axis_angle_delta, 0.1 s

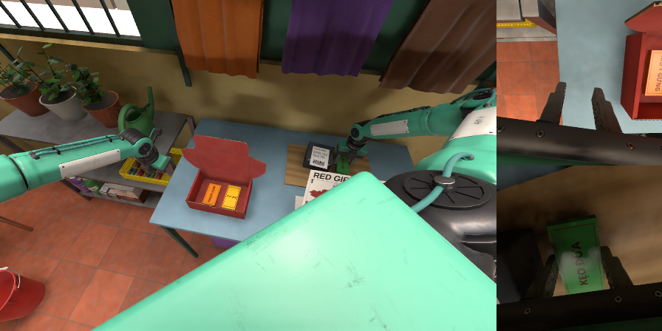R 380 -707 39, -1 0 -100, -72 -69 0, 54. L 663 29 144, 13 -12 -99, -79 -61 -3, 35. Base. Head -30 54. Camera 120 -40 790, 51 -29 -81, -50 -87 0

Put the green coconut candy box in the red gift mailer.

right position: 0.0 0.1 4.5; rotation: 0.20 -0.79 0.58 0.1; gripper: 4.4
left position: 0.0 0.0 0.0
base: 0.0 0.0 0.0
